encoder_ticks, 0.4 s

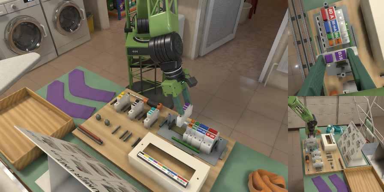R joints -7 34 105 37 29 102, 869 178 161, 23 33 -92, 82 -58 0, 43. Torso joints 581. Base. Camera 1437 63 720, -75 -5 -66, -4 100 -3
1963,2440,3247,2471,2379,3206,43,581,0,0,2048

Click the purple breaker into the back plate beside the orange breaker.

1958,2474,3259,2534,2339,3142,34,581,0,0,2048
